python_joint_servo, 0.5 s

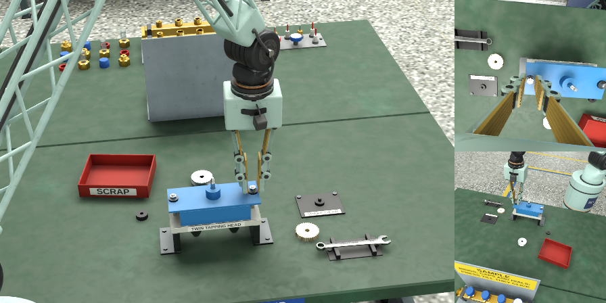R joints 89 35 113 0 32 132, 43 -699 155, 0 0 -100, 66 75 1, 23. Torso joints 156. Base. Camera -879 233 1137, 60 -56 -57, -69 -72 -3
arm.servo_j([1.554, 0.616, 1.965, 0.006, 0.565, 2.298])
arm.gripper.move(0.023)
torso.move(0.156)
base.move(0.000, 0.000, 0.000)

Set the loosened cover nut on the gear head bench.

arm.servo_j([1.554, 0.616, 1.966, 0.006, 0.565, 2.297])
arm.gripper.move(0.000)
